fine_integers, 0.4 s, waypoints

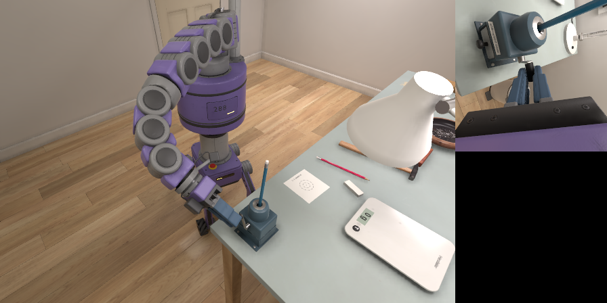R 737 -205 103, 59 54 -59, 59 21 78, 13. Camera 1050 -339 619, -70 28 -66, 39 92 -2
73722,-20537,10328,13239,22285,12558,1342

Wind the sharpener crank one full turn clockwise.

75349,-19953,10597,13356,22084,12528,1096
